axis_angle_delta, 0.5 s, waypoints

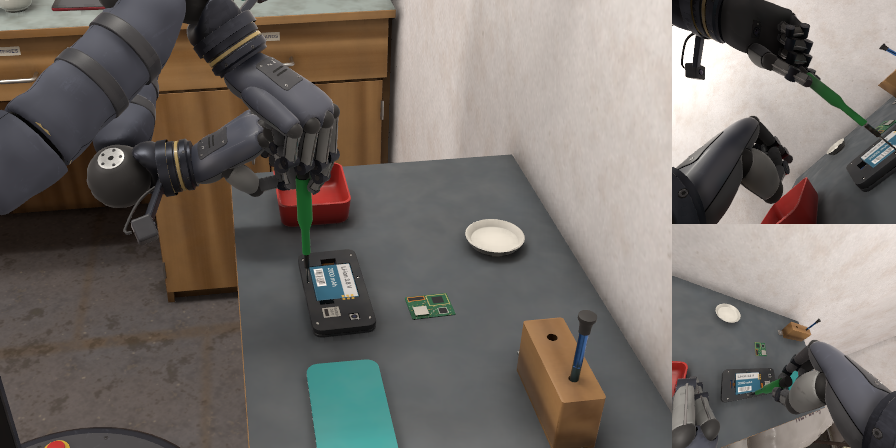R 420 -94 1024, 2 -6 -100, 93 -37 4, 3, tips 16 34 124, 16 58 125, 6 45 63, -10 43 56, -22 42 50. L 414 21 962, 84 25 -49, -51 3 -86, 0, tips 21 -44 80, 18 -48 125, 6 -43 74, -10 -40 67, -22 -39 60. Base. Camera 509 -868 1489, -6 83 -56, 100 7 -1

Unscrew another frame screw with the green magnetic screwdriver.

right position: 0.0 0.0 0.2; gripper: 0.0; thumb: 0.4 2.3 -0.8; index: 0.5 -2.2 -1.0; middle: 0.0 0.0 0.0; ring: 0.0 -0.1 0.0; little: 0.0 0.0 0.0
left position: 0.0 0.0 0.0; rotation: -0.22 0.97 -0.10 0.6; thumb: 0.0 0.0 -0.1; index: 0.0 0.0 0.0; middle: 0.0 0.0 0.0; ring: 0.0 0.0 0.0; little: 0.0 0.0 0.0
base: 0.1 0.0 0.0
